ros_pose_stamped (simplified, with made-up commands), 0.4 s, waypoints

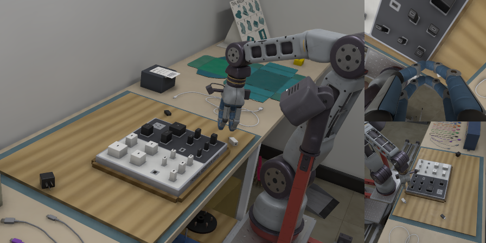R 565 -79 111, 2 2 -100, 55 -83 0, 0, tips 19 -4 146, 18 6 146, -18 5 146, -18 -6 146. Base. Camera 108 1214 789, 39 -81 -45, -87 -48 11
pose: {position: {x: 0.5651, y: -0.0788, z: 0.1107}, orientation: {x: -0.958, y: -0.288, z: -0.014, w: 0.005}}
gripper: {position: 0.0000}
thumb: {thumb_x: 0.0188, thumb_y: -0.0038, thumb_z: 0.1458}
index: {index_x: 0.0184, index_y: 0.0063, index_z: 0.1461}
middle: {middle_x: -0.0184, middle_y: 0.0045, middle_z: 0.1464}
ring: {ring_x: -0.0184, ring_y: -0.0055, ring_z: 0.1464}
base: {forward: 0.0000, left: 0.0000, turn_left: 0.000}

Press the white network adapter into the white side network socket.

pose: {position: {x: 0.5621, y: -0.1193, z: 0.1042}, orientation: {x: -0.760, y: -0.650, z: -0.006, w: 0.006}}
gripper: {position: 0.0046}
thumb: {thumb_x: 0.0188, thumb_y: -0.0096, thumb_z: 0.1465}
index: {index_x: 0.0184, index_y: 0.0095, index_z: 0.1463}
middle: {middle_x: -0.0184, middle_y: 0.0093, middle_z: 0.1464}
ring: {ring_x: -0.0184, ring_y: -0.0096, ring_z: 0.1464}
base: {forward: 0.0001, left: -0.0001, turn_left: 0.000}
